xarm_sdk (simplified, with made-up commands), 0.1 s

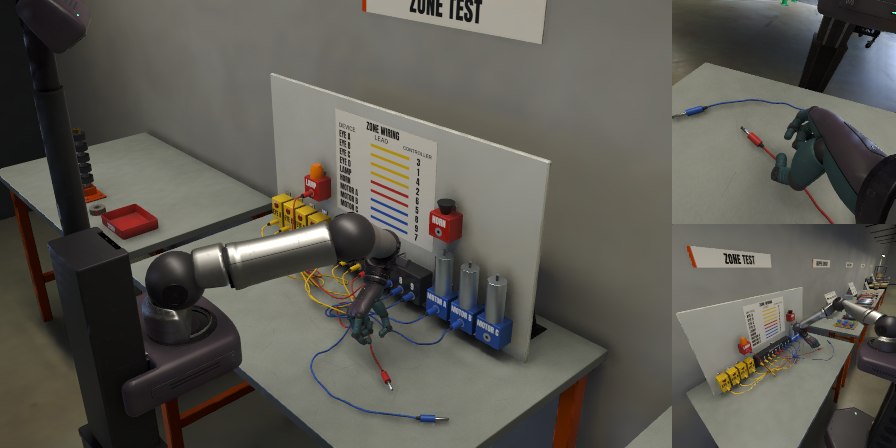R 499 -99 65, 0 -44 -90, -100 8 -4, 13, tips 17 27 106, 18 66 108, 6 44 74, -10 40 66, -21 39 60. Base. Camera -448 -1127 1077, 56 70 -45, 77 -64 -2
arm.set_servo_cartesian([499.4, -99.0, 65.2, -177.6, -26.2, -95.5])
arm.set_gripper_position(114)
arm.move_thumb(17.3, 27.1, 106.4)
arm.move_index(17.6, 66.4, 107.8)
arm.move_middle(6.5, 43.5, 74.2)
arm.move_ring(-9.7, 40.2, 66.0)
arm.move_little(-20.9, 38.8, 59.5)
base.move(0.0, 0.0, 0.0)

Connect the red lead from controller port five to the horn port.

arm.set_servo_cartesian([498.7, -109.3, 56.0, -179.6, -27.4, -112.3])
arm.set_gripper_position(113)
arm.move_thumb(17.0, 27.0, 106.6)
arm.move_index(17.6, 66.8, 107.9)
arm.move_middle(6.6, 43.6, 74.4)
arm.move_ring(-9.8, 40.3, 65.9)
arm.move_little(-20.7, 38.7, 59.6)
base.move(0.0, 0.1, 0.0)
